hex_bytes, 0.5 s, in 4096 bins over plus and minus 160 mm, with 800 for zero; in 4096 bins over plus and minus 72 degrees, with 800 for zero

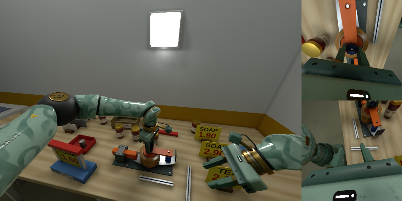R 195 367 211, -69 71 14, 18 -1 98, 50. L -5 436 380, 0 100 0, -48 0 -88, 32. Base. Camera 1357, 0 42 91, 100 0 0

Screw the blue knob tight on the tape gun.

8008008008008008008C87FF7FC8027FD7F8C2ECBC800800800
